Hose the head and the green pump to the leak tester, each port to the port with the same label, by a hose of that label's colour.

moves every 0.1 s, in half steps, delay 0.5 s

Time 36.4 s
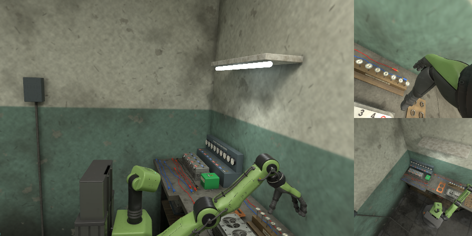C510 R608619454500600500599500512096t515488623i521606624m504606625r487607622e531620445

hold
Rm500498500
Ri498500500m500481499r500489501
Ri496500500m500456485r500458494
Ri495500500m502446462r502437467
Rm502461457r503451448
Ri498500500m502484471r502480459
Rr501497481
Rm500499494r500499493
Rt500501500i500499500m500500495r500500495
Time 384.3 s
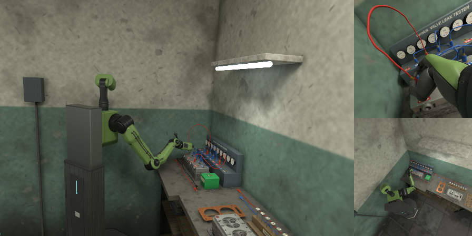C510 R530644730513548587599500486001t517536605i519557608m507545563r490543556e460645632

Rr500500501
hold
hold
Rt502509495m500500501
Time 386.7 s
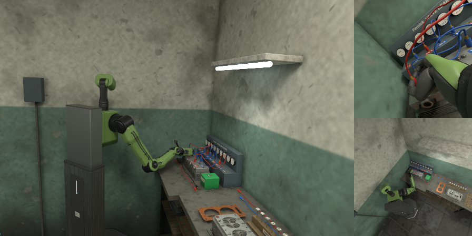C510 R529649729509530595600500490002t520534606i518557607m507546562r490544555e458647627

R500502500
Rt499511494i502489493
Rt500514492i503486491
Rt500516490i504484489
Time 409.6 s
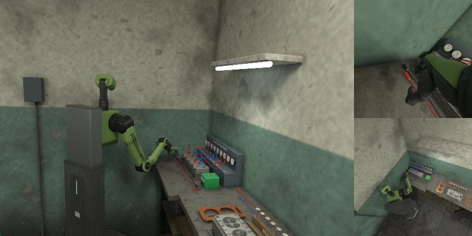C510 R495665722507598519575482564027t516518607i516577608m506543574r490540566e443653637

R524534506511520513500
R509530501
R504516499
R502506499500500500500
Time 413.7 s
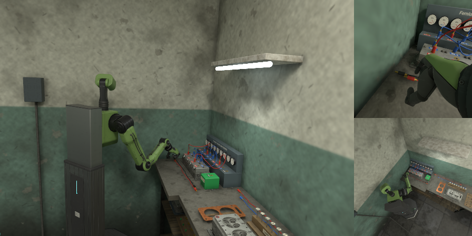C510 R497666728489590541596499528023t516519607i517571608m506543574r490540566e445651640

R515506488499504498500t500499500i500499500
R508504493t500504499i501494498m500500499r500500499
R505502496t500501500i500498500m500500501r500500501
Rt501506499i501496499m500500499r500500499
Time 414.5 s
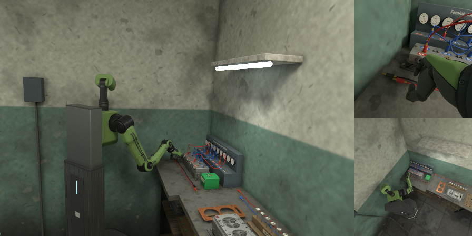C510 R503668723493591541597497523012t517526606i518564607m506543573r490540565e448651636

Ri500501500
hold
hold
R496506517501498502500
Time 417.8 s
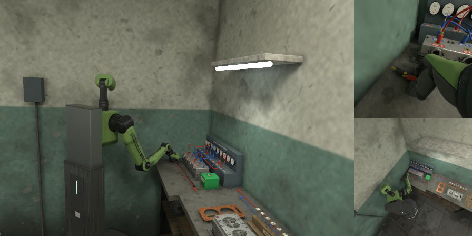C510 R498677731487589543596500528005t518534607i518565607m506543574r490540566e443652641

Rt500499500i500498501m500501500
Rt500501500i500496501
Ri500501501
R498504501r500500501
Rt500501500
Rt500501500
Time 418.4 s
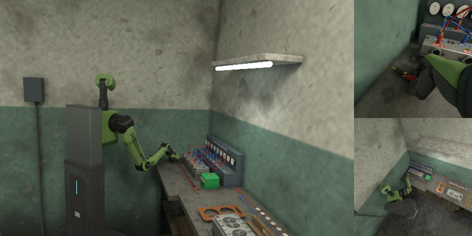C510 R498677731487589543596500528002t518537605i518563606m506543574r490540566e443652641

Rt500502498i500496499r500500499
Rt501512492i502487494m500500497r500500497
Rt503520486i504480488
Rt503522485i505478487m500500497r500500497
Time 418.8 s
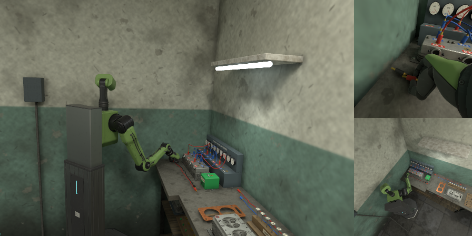C510 R498677731487589543596500528002t518537606i518563607m507544574r490540566e443652640

Rm500500497r500500497
Rm500500497r500500497
Rt503522484i505478486m500500497r500500497
Rm500500497r500501497
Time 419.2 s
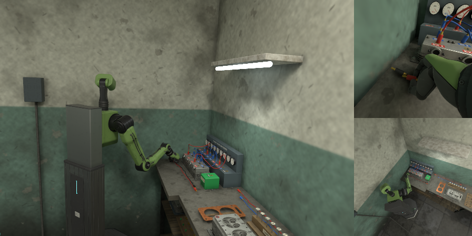C510 R498677731487589543596500528000t518538605i518562606m507544573r490540564e443652641

hold
R498500501m500500497r500501498
R498492501
R494476500t503523483i505477485m500500497r500501498
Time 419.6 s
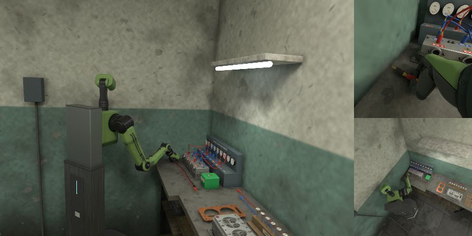C510 R498677731487589543596500528000t518538605i518562607m507544569r490540561e443652641

R487454499498498501500t503520486i505480487m500501498
R473442481494494496500t502516489i503483490m500501497r500501498
R454442454488486492500t501512493i502487493
R469438437483484485500i502487493r500501499
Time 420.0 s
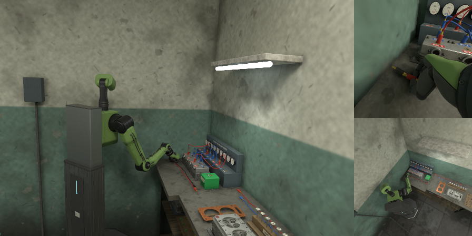C510 R498677731487589543596500528000t518539606i518561607m507544565r490542558e443652641

R510424438483490479500t502515491i503485491
R548412447486496475500t503517489i504483490m500500501
R561408454490500474500t502520487i504481488r500500501
R563404458490500474500t503522485i505479486
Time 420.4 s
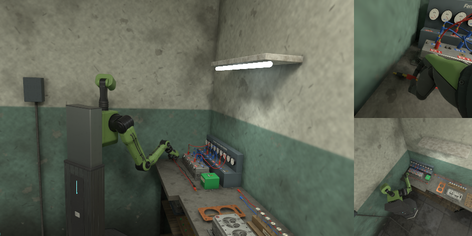C510 R494668728487591540595500530000t518538606i519561608m507545562r490543555e442652639

R561404454489502472500t503524482i505477484
R561404452489504472500
R559404449492506473500
R554404446489506472500t503522484i505478485
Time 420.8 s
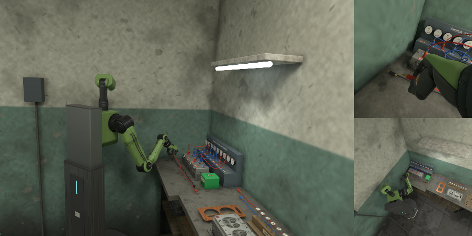C510 R497653716499595530592489537000t518538606i518561608m507545562r490543555e451649635

R550406442486506471500t502518487i503481488m500500499r500500499
R549406438484504470500t502514491i503485492m500501498r500501498
R545408435484504470500t501511493i502488494m500500499
R538422440483504472500m500500501r499500500
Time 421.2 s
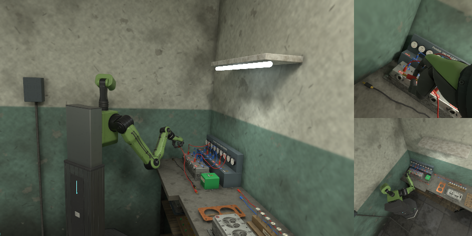C510 R511633706518596523590474536000t518539606i518561608m507545562r490543556e465641632

R527444453485502478500
R516468470488500485500
hold
hold
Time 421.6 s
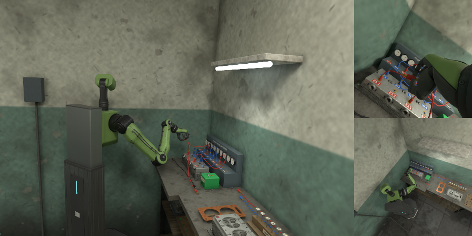C510 R522614694538592513584460537000t518538606i521561608m507546561r490544554e477631627

hold
hold
B500500503
B500500513
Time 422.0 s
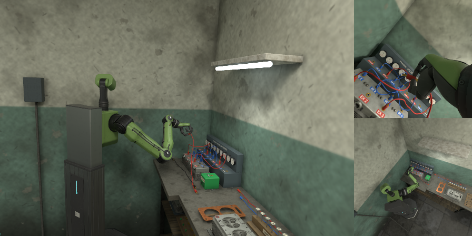C510 R527603685550586504578452540000t518538606i519561608m507546562r489544555e482626622

B500500530
R499498503 B500500548
R498498505 B500500562
B500500569
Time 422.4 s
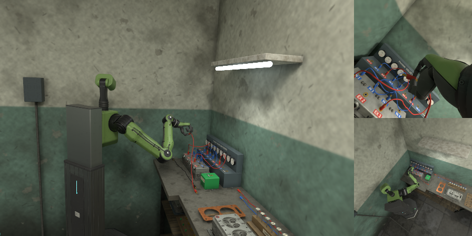C510 R527603685550586504578452540000t518538606i519561608m507546562r489544555e482626622

B500500570
B500500564
B500500554
B500500539
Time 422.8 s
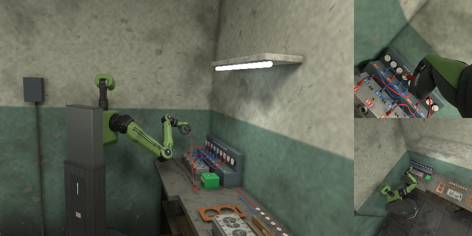C510 R521603700550586509574452547000t518538606i519561608m507546562r489544555e481626636

R499500498 B499500522
R501500497
hold
R501500497
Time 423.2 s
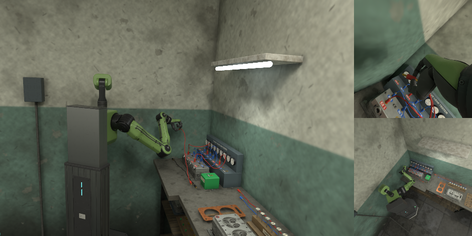C510 R503603728547586518564453560000t518538606i519561608m507546562r489544555e477626656

hold
hold
hold
R503496501
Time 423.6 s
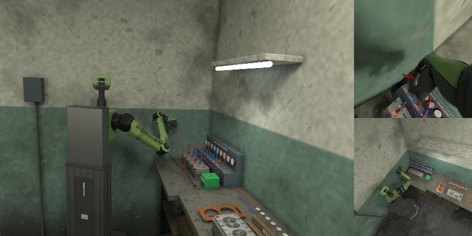C510 R497603735546586521560452564000t518538606i519561608m507546562r489544555e476626660

R522484506502500493500
R548468513500500485500
R582460517496500478500
R609466519486500475500t501512492i502487492r501499501
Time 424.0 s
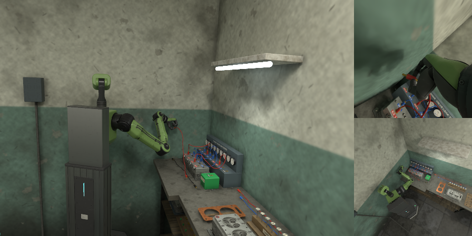C510 R498603734546586521561452564000t518538606i519561608m507546562r489544555e476626660

R624494513471500477500t501515491i502485491
R623528507458500480500t502517488i504483489
R615564502447498486500t502520486i502480487
R600588497443494492500t503522484i501479485
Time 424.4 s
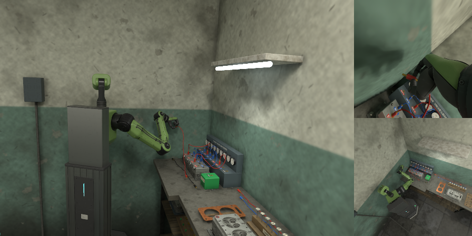C510 R504599736552583521557448564000t518538606i519561608m507546562r489544555e479622659

R582608495439490498500t504524482i505477483
R569620496437484499500
R567620506440474496500t504523483
R568614518445466492500
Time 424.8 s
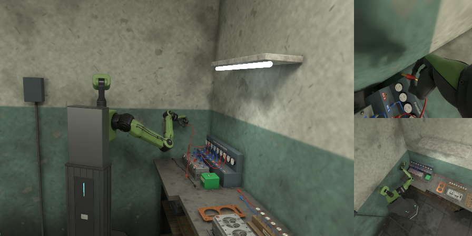C510 R529600738563577502550456575000t517538606i519561608m507546562r490543556e482617661

R576584541461456479500
R579554559479452468500
R558538550495464470500
R530538531502478482500
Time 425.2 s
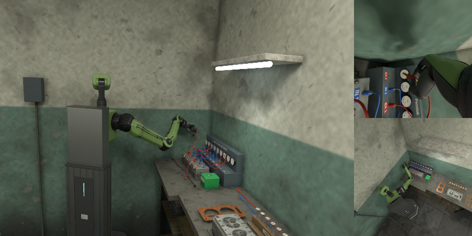C510 R546621736566571476542491590000t517539606i519561608m507546562r490543556e480618665

R510526515503490492500
R503512507t503520486i504480486r500501500
R500502504501498497500t502516490i503483490m500500499r500501499
Rt501512493i502487493
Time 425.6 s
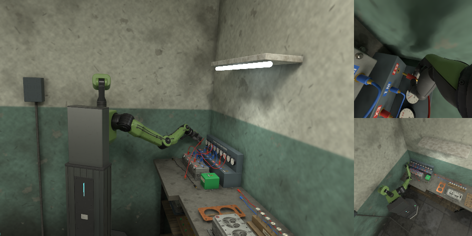C510 R563636745582554481516509598000t518539606i519561608m507546562r490543556e477615673

R498500501t501510494i502488494
Rm500500501
hold
hold
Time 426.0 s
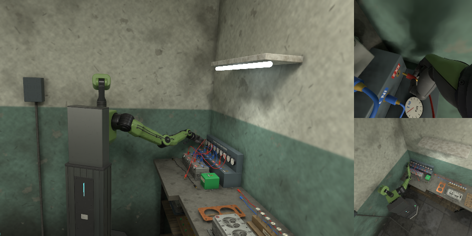C510 R565640748586550488510507599000t518539606i518561608m507546562r490543555e477615673

hold
R500504500491494495500
R501506502484488487500
R501510502481486484500
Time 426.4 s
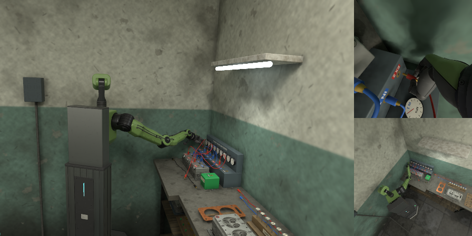C510 R565640748586549488510507599000t517538606i518561608m507546562r490544555e477616673

R501508502483486485500
R499508503490492491500
R499508503
R498506501
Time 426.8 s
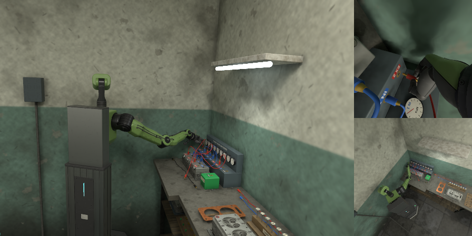C510 R565640748588546489507510599000t517538606i518561608m507546562r490544555e477616673

R500504500500500500500
R499504498
hold
Rt501513492i503487492r500499501
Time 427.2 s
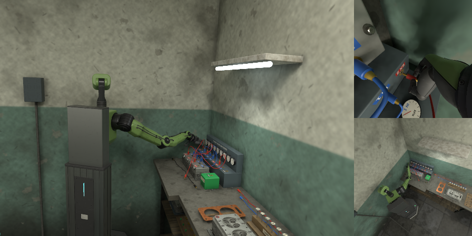C510 R566642748592538492501519598000t517538606i518561608m507546562r490544555e476617673

R500504500t502515491i503485491
Rt502517489i503483489
hold
Ri500483489
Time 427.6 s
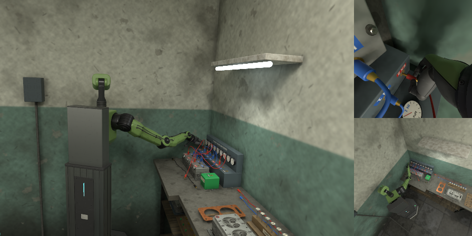C510 R565642749592538492501519598000t517538606i518561608m507546562r490544555e476617673

Rt504519487i501481487
Rt504521485i502479485
Rt503518488i503481488r500501500
Rt502514491i502485491m500500499r500501499
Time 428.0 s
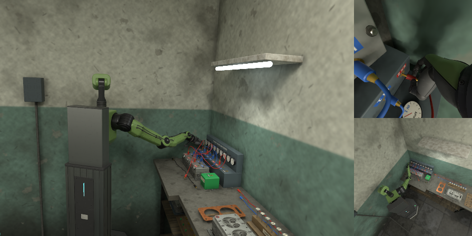C510 R565642749592538492500519598000t517538606i521561608m507546562r490543556e476617673

Rt502511494i501489494
R499500498t502513492i499486491
R500496500i496488493
R501496502t504511494i499489494m500500501
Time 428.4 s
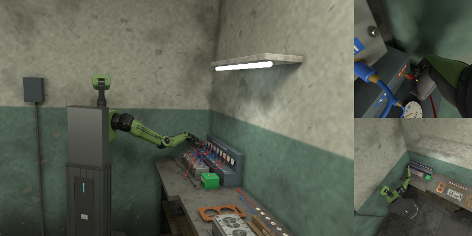C510 R565643749592538492501519598000t517539606i519561608m507546562r490543556e476617673

R502496506r500500501
R502498506
R500500506
R500502504
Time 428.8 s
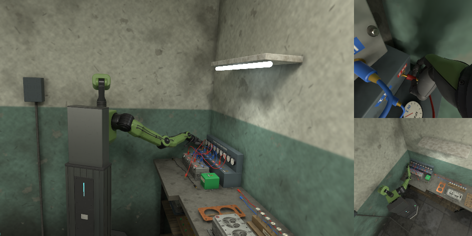C510 R565643748592538492501519598000t516538606i522560608m507546561r490544555e476617673

R501506502500500500500
R497508499
R495508498t502513492i501488493
R492510497t503515490i502485491
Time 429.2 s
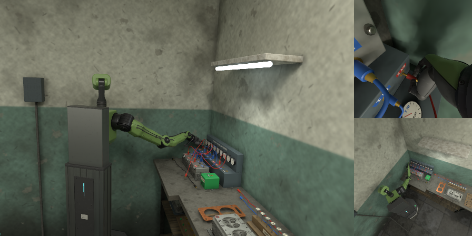C510 R566642749592538492501519598000t517538606i519561608m507546562r490544555e476616674

R491510495t504518488i503483489
R493508494504500500500t505520487i504481488
R495510493512502502500t506522485i505479486
R497510493517504504500t506524482i505477483
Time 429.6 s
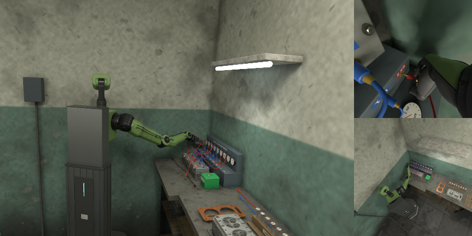C510 R566642750592538493500519598000t517538606i519561608m507546562r490544556e476616674

R497510493520504507500
R497510493522504506500
R497510493522504506500
R500510494515502505500
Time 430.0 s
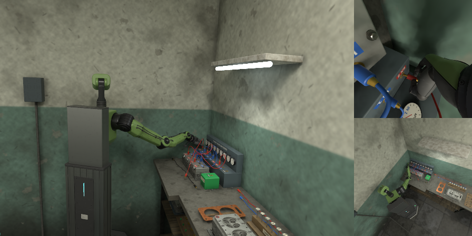C510 R564643749592538494500516599000t516538606i518561608m507546562r490544556e476619671

hold
R497510499501500502500
hold
hold
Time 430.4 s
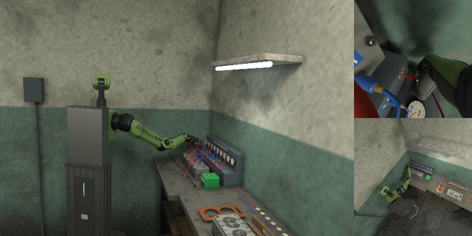C510 R564643748591542497502502600000t516539606i518561608m507546562r490544556e477621667

R500510500
R500502500
R498494501500500500500
R498484501
